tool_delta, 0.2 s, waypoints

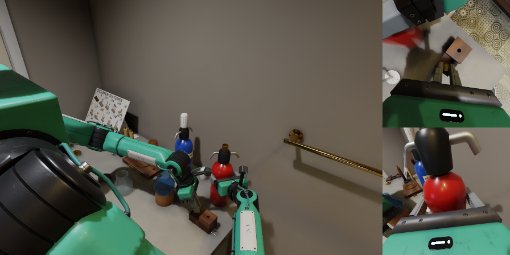R 143 556 702, -27 16 95, 96 0 28, 89. L 41 636 592, 36 93 -9, -22 -1 -97, 17. Base. Camera 700, 1 44 90, 100 -3 0

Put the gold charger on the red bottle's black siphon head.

R501500500500500500483 L512501471500500500492 B500500501
